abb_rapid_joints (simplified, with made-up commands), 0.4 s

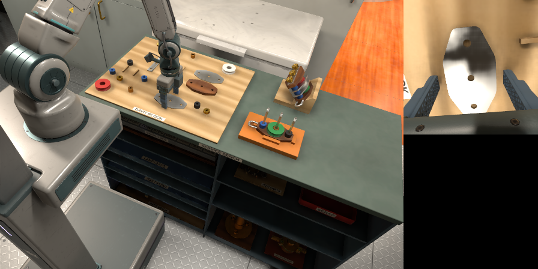R joints 10 45 -16 125 44 16 28, 421 -163 828, 0 -1 -100, 100 -3 0, 82. Torso joints 587. Base. Camera -315 -535 1585, 62 20 -76, 38 -92 7
MoveAbsJ [10.3,44.8,-15.7,125.0,43.6,15.6,27.7], v10, fine, tool0;
g_MoveTo 81.6;
Set_torso [586.8];
Set_base [0.0,0.0,0.0];

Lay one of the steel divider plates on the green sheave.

MoveAbsJ [11.3,45.7,-14.6,124.7,44.1,14.5,27.0], v20, fine, tool0;
